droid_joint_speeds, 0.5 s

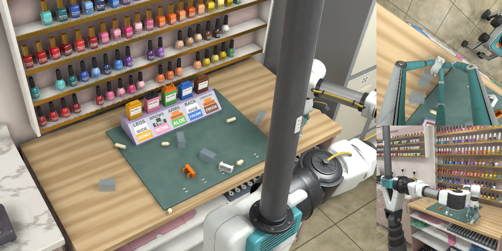R joints 104 99 -106 117 88 -83 -73, 385 -558 28, 0 6 -100, -2 100 6, 13, tips 0 -18 196, 4 9 194, -3 10 194. Torso joints 290. Base. Camera -329 477 1192, 58 -45 -68, -59 -81 4

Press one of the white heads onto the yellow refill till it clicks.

[0.07, -0.37, 0.26, 0.06, 0.19, -0.25, 1.00, 0.74, 0.000, 0.000, 0.000, 0.000, 0.000, 0.000, 0.000, 0.000, 0.000, 0.000, 0.000, 0.000, 0.000]
